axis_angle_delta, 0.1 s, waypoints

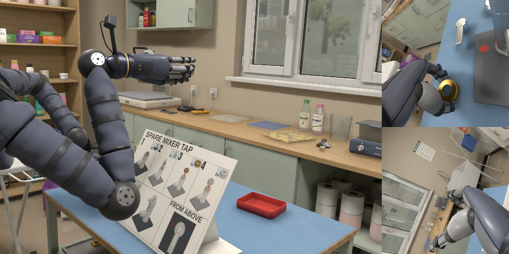R 522 -142 504, 79 60 10, 61 -78 -17, 96, tips 15 -12 123, 21 106 124, 4 106 125, -13 107 122, -28 104 102. L 438 302 17, 0 0 -100, -71 -71 0, 45, tips 14 -14 125, 24 -75 126, 6 -75 126, -10 -43 56, -22 -42 51. Base. Camera 65 -1023 527, 50 84 -21, 86 -50 3

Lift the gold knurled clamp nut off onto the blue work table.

right position: 0.0 0.0 0.0
left position: 0.0 0.0 0.0; gripper: 4.9; thumb: 0.0 0.2 0.0; index: -0.1 -0.3 0.0; middle: 0.0 -0.3 0.0; ring: 0.0 0.0 0.0; little: 0.1 0.1 0.1
base: 0.0 0.0 0.0
